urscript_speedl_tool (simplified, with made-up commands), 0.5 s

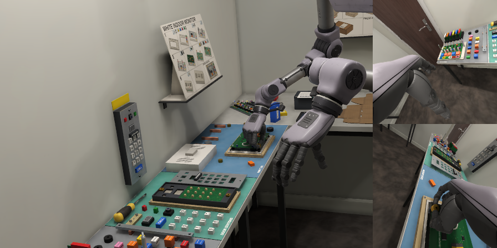R 219 677 1713, 1 100 -1, -66 0 -75, 3, tips 14 32 107, 22 58 109, 5 44 71, -11 40 63, -27 38 57. L 205 423 908, 0 100 0, 93 0 36, 96, tips 15 12 123, 26 -105 124, 5 -106 125, -16 -106 122, -40 -102 103. Base. Camera 706, -3 30 95, 99 11 0

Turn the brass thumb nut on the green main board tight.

right: speedl(in_tool([0.000, -0.002, 0.000, -0.01, 0.00, 0.63]), a=5)
right: rq_move(255)
right: set_thumb([0.000, -0.003, 0.002])
right: set_index([0.000, 0.002, 0.004])
right: set_middle([0.000, 0.000, -0.008])
right: set_ring([0.000, 0.002, -0.009])
right: set_little([0.000, 0.002, -0.006])
left: speedl(in_tool([0.000, 0.000, 0.000, 0.00, 0.00, 0.00]), a=5)
left: rq_move(0)
left: set_thumb([0.000, 0.000, 0.000])
left: set_index([0.000, 0.000, 0.000])
left: set_middle([0.000, 0.000, 0.000])
left: set_ring([0.000, 0.000, 0.000])
left: set_little([0.000, 0.000, 0.000])
set_base([0.000, 0.000, 0.000])
